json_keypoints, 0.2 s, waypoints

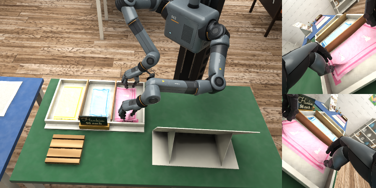R 530 -21 854, 7 -5 -100, 78 -61 9, 23, tips 16 27 123, 25 66 124, 6 66 124, -14 67 121. L 679 125 852, 5 -5 -100, -67 74 -7, 22, tips 17 -28 123, 25 -66 124, 6 -66 125, -14 -66 121. Base. Camera 1172 669 1825, -49 -46 -74, -71 70 4
{"right": {"points": [521.9, -15.3, 973.8, 513.6, -8.2, 852.4, 547.1, -34.4, 856.1], "thumb": [16.4, 27.0, 123.1], "index": [25.3, 66.2, 124.4], "middle": [5.6, 66.2, 124.4], "ring": [-14.3, 66.6, 121.2]}, "left": {"points": [673.7, 131.9, 971.8, 665.5, 140.8, 850.6, 693.2, 109.8, 853.6], "thumb": [16.9, -27.8, 123.4], "index": [25.2, -65.9, 124.5], "middle": [5.6, -65.9, 124.8], "ring": [-14.3, -66.0, 121.0]}, "base": [0.0, 0.0, 0.000]}

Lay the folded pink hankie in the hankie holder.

{"right": {"points": [523.1, -17.6, 1003.5, 515.0, -10.5, 882.0, 548.8, -36.9, 885.9], "thumb": [16.5, 26.9, 123.1], "index": [25.2, 66.1, 124.2], "middle": [5.6, 65.9, 124.1], "ring": [-13.9, 66.7, 121.1]}, "left": {"points": [674.1, 131.3, 1001.4, 665.9, 140.6, 880.2, 694.0, 109.1, 883.2], "thumb": [16.7, -26.9, 123.6], "index": [25.2, -65.1, 124.6], "middle": [5.6, -65.2, 124.8], "ring": [-14.5, -66.0, 121.0]}, "base": [0.1, 0.0, 0.000]}
